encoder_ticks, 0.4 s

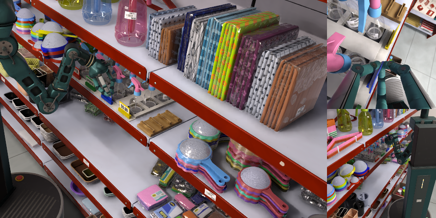R joints -43 20 139 -13 -100 146, 448 207 426, 56 -17 -81, -53 -83 -19, 3, tips 0 -11 153, 8 4 152, -9 5 152. Torso joints 588. Base. Camera 940 -1126 1315, -14 82 -56, 96 25 12
1561,2278,3634,1898,910,3706,3,0,-11,153,8,4,152,-9,5,152,588,0,0,2048

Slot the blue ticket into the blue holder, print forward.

1519,2247,3621,1831,962,3689,0,0,-4,150,3,2,150,-7,4,151,588,0,0,2048
